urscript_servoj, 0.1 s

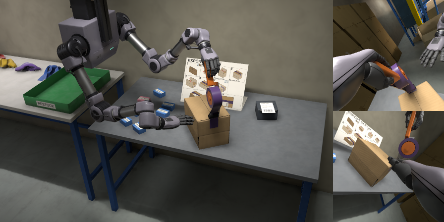R joints 26 8 88 56 -82 -55, 595 -164 976, 16 30 -94, 44 83 34, 30, tips 56 104 74, 30 143 97, 5 153 102, -20 145 98, -44 123 85. L joints 49 -9 89 28 -93 -29, 671 84 1200, 21 -23 -95, -64 70 -32, 16, tips 15 -36 124, 22 -67 125, 5 -68 125, -12 -60 122, -31 -61 109. Torso joints 541. Base. Camera 1315 -1454 2043, -43 73 -54, 88 47 -7
servoj([0.4523, 0.1361, 1.5282, 0.9831, -1.4291, -0.9637]) # right
rq_move(176) # right
set_thumb([0.056, 0.104, 0.074]) # right
set_index([0.030, 0.143, 0.097]) # right
set_middle([0.005, 0.153, 0.102]) # right
set_ring([-0.020, 0.145, 0.098]) # right
set_little([-0.044, 0.123, 0.085]) # right
servoj([0.8601, -0.1584, 1.5571, 0.4965, -1.6277, -0.5074]) # left
rq_move(212) # left
set_thumb([0.015, -0.036, 0.124]) # left
set_index([0.022, -0.067, 0.125]) # left
set_middle([0.005, -0.068, 0.125]) # left
set_ring([-0.012, -0.060, 0.122]) # left
set_little([-0.031, -0.061, 0.109]) # left
set_torso([0.541])
set_base([0.000, 0.000, 0.0000])

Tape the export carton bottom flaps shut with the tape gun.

servoj([0.4493, 0.1367, 1.5327, 0.9834, -1.4301, -0.9617]) # right
set_thumb([0.056, 0.104, 0.075]) # right
set_index([0.031, 0.143, 0.097]) # right
set_middle([0.005, 0.153, 0.103]) # right
set_little([-0.045, 0.122, 0.085]) # right
servoj([0.8601, -0.1641, 1.5428, 0.4827, -1.6375, -0.5091]) # left
rq_move(253) # left
set_thumb([0.021, -0.069, 0.107]) # left
set_index([0.020, -0.045, 0.117]) # left
set_middle([0.005, -0.055, 0.120]) # left
